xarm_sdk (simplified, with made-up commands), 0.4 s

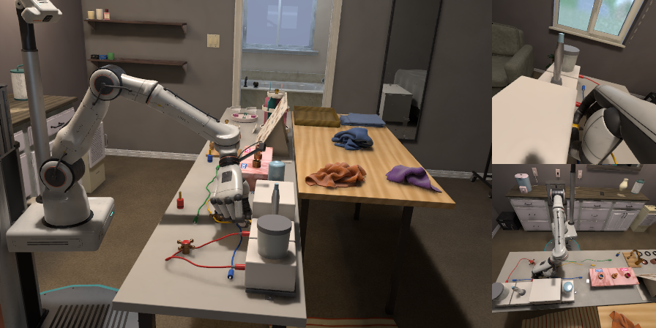R 679 -221 44, 35 -11 -93, -31 -95 -1, 0, tips 22 51 154, 26 79 156, 9 64 89, -14 62 79, -31 60 72. Base. Camera 547 -1403 672, 9 94 -34, 100 -8 4
arm.set_servo_cartesian([679.1, -221.1, 43.5, -179.6, -21.3, -18.5])
arm.set_gripper_position(0)
arm.move_thumb(22.1, 51.3, 154.0)
arm.move_index(25.9, 79.5, 156.4)
arm.move_middle(9.1, 64.0, 89.0)
arm.move_ring(-14.5, 61.7, 78.9)
arm.move_little(-31.3, 59.8, 71.6)
base.move(0.0, 0.0, 0.0)

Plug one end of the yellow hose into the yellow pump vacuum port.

arm.set_servo_cartesian([677.1, -220.6, 42.6, -179.8, -21.1, -18.2])
arm.move_thumb(25.8, 66.2, 146.8)
arm.move_index(28.9, 63.6, 147.8)
arm.move_middle(9.1, 64.0, 89.1)
arm.move_ring(-15.0, 61.4, 79.2)
arm.move_little(-31.4, 59.7, 71.1)
